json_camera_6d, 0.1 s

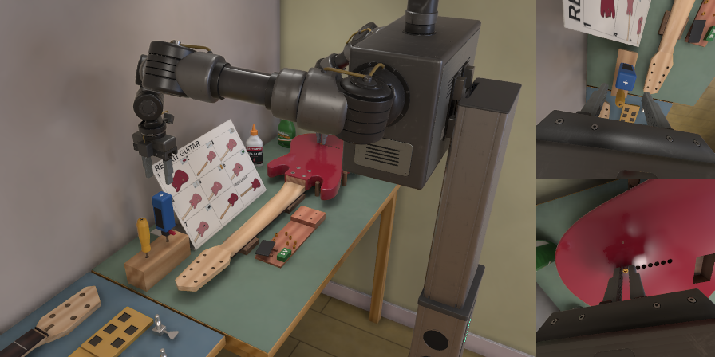R 209 -150 2004, 1 87 49, 86 25 -45, 13. L -291 -7 1366, 1 87 50, 85 25 -46, 60. Base. Camera 951, -1 -87 -49
{"right": {"position": [0.209, -0.150, 2.004], "rotation": [0.517, -0.424, 0.743, 0.856, 0.248, -0.454], "gripper": 0.013}, "left": {"position": [-0.291, -0.007, 1.366], "rotation": [0.525, -0.428, 0.736, 0.851, 0.253, -0.460], "gripper": 0.060}, "base": [0.000, 0.000, 0.000]}

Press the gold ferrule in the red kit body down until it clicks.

{"right": {"position": [0.209, -0.151, 2.004], "rotation": [0.517, -0.425, 0.743, 0.856, 0.248, -0.454], "gripper": 0.023}, "left": {"position": [-0.291, -0.007, 1.366], "rotation": [0.525, -0.428, 0.736, 0.851, 0.253, -0.460], "gripper": 0.060}, "base": [0.000, 0.000, 0.000]}
